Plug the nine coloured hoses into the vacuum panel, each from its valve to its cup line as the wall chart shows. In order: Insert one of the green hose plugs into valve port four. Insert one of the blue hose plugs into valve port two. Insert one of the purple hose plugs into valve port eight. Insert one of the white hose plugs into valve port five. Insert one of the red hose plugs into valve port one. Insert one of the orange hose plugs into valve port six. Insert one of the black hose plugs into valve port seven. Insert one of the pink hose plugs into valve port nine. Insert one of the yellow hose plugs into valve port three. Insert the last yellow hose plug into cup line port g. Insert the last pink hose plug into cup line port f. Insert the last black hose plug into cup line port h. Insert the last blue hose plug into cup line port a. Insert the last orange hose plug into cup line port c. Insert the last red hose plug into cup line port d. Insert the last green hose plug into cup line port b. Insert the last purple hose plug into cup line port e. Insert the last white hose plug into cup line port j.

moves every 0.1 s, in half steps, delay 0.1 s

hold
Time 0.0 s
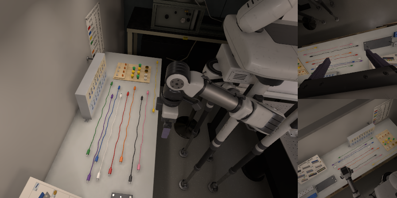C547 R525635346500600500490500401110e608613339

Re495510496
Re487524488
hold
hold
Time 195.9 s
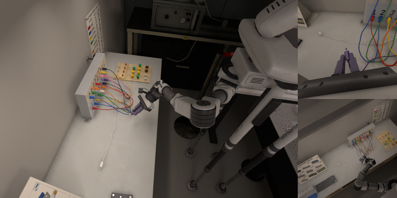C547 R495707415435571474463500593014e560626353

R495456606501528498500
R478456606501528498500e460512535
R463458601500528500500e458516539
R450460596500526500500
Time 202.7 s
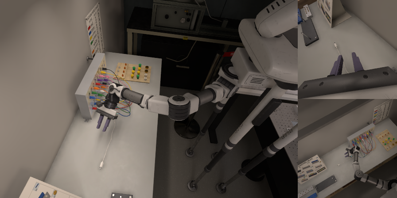C547 R451709375473571435408499538028e542643369

R511546394498466499500
R509548398498474499500
R509550404499484502500
R508552423
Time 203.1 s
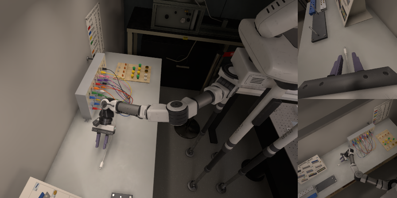C547 R453719354488571430401500517028e543651367

R507550451
R503540477
hold
R499506497
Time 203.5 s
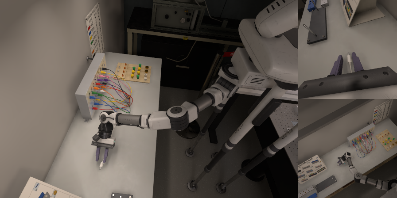C547 R455728345489571430401500515028e544655366

R500500500500500500500
R500500500
hold
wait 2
R499512502500502500500
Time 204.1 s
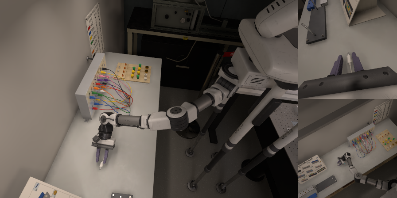C547 R455729344489571430401500515028e544655366

R498524506500504500500
R498534506
R499536502
R500530500
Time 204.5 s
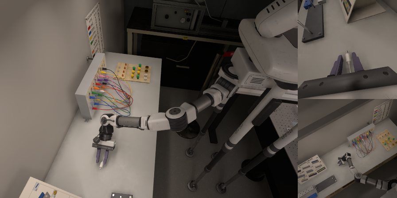C547 R454734345488571430401500517028e543658367

R500518500
R502508501
hold
hold
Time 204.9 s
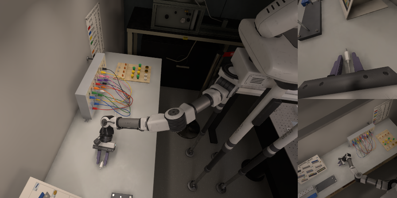C547 R454737345488571431401500517028e543660368

R498500499500500500471
hold
R500500500
hold
hold
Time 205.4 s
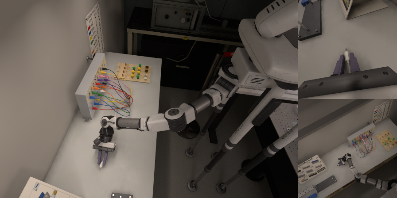C547 R454737345488571431401500517015e543660368

R500500500
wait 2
R502474501
R505448504
R522430515500502500500
